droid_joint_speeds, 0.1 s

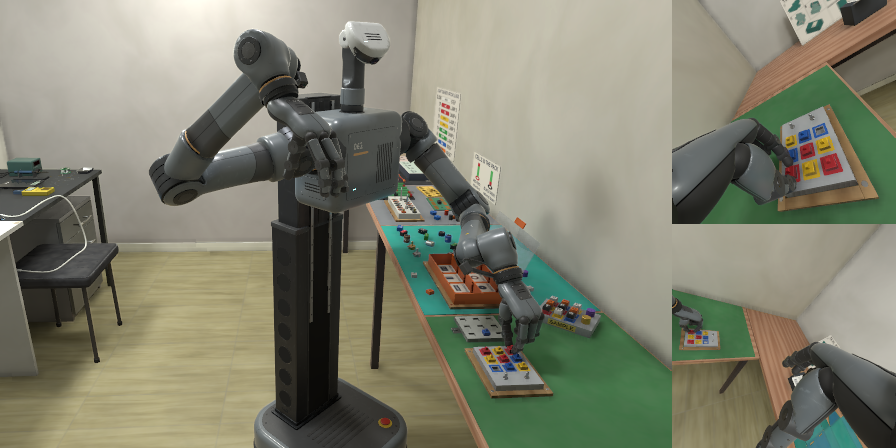R joints -30 76 76 127 98 -98 20, 353 -459 434, 0 0 -100, 100 0 0, 96, tips 17 -13 122, 29 106 123, 6 107 125, -18 107 121. L joints 42 20 -59 89 19 -63 48, 594 -72 38, 3 -3 -100, -91 41 -4, 3, tips 16 -33 124, 25 -60 125, 6 -43 69, -13 -41 60. Torso joints 681. Base. Camera 918 -1036 644, -62 71 -34, 74 67 2

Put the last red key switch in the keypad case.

[0.00, 0.00, 0.00, 0.00, 0.00, 0.00, 0.00, 0.00, 0.000, 0.000, 0.000, 0.000, 0.000, 0.000, 0.000, 0.000, 0.000, 0.000, 0.000, 0.000, 0.00, 0.00, 0.00, 0.00, 0.00, 0.00, 0.00, 0.96, -0.001, 0.009, 0.002, 0.000, 0.000, 0.000, 0.000, 0.000, 0.000, 0.000, 0.000, 0.000, 0.000, 0.000, 0.000, 0.00]
